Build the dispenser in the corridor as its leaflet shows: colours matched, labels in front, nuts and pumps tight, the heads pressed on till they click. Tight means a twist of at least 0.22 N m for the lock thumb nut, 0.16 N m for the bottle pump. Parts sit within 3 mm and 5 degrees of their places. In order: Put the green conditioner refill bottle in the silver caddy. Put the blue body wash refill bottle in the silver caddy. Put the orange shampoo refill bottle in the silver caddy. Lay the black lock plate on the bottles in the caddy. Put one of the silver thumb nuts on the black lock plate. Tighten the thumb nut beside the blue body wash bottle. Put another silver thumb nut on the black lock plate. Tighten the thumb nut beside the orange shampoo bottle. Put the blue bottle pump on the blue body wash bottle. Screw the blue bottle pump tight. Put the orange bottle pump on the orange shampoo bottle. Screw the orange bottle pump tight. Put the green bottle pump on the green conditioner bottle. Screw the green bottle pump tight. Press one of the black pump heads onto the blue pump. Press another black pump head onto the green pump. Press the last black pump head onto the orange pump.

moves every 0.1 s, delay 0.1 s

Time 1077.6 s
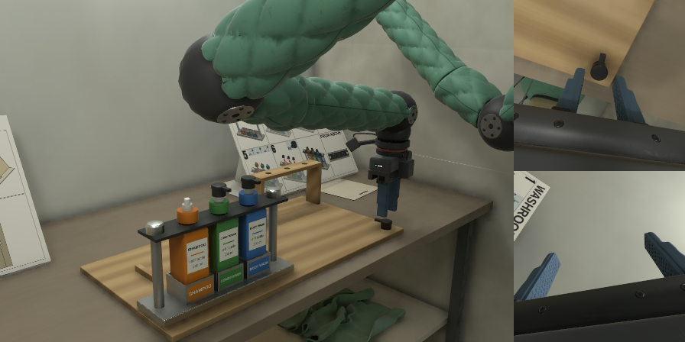C516 R524498600404525490481412457110e632551513 L572602516500600500562500578037e493519421

hold
L500508498500499500500
L500516498
L500519497
L500515499500500500462
L500509498
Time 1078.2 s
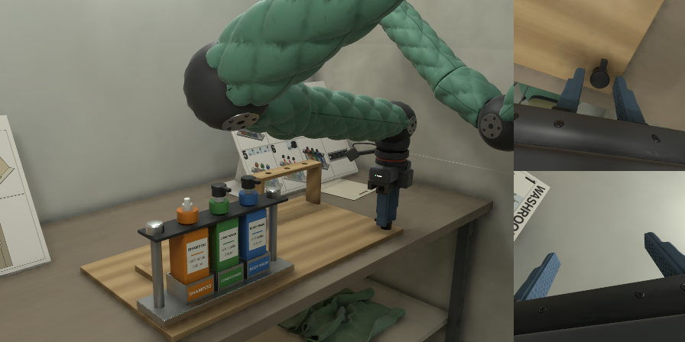C516 R524498600404525490481412457110e632551513 L572608515500600500562500579037e495522421

hold
hold
L500497499500499500500
L499487498500496500500
L497474497500493500500e493491501
L492460493500486500500
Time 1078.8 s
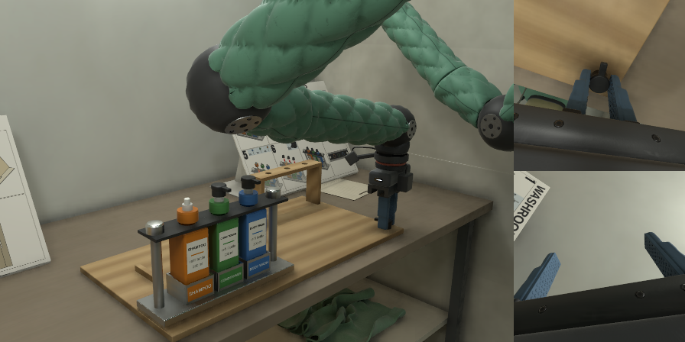C516 R524498600404525490481412457110e632551513 L572608515500600500560500580023e495522420

L485452487500479500500
L476454479500474500500
L469459474500471500500
L463465469499468500500
L461472467499467500500
